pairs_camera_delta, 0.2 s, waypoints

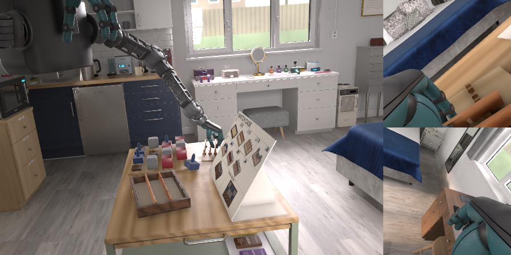R -193 -176 599, 7 96 28, 91 6 -41, 96, tips 15 -12 123, 21 106 124, 4 106 125, -13 107 122. L 125 93 1644, 11 96 26, -99 8 12, 3, tips 15 -35 124, 24 -53 126, 6 -54 125, -10 -41 66. Base. Camera 590, -7 -96 -28

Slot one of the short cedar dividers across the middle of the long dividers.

R: rotation rx=-0.1 ry=+0.1 rz=+0.0 thumb thumb_x=+0 thumb_y=+0 thumb_z=+0 | L: position x=+0 y=+0 z=+0 rotation rx=-0.2 ry=-0.2 rz=+0.7 grip=-3 thumb thumb_x=+1 thumb_y=-12 thumb_z=-4 index index_x=-2 index_y=+4 index_z=-2 middle middle_x=-1 middle_y=+4 middle_z=-2 ring ring_x=+0 ring_y=+0 ring_z=-3 | base forward=+0 left=+0 turn_left=+0.0
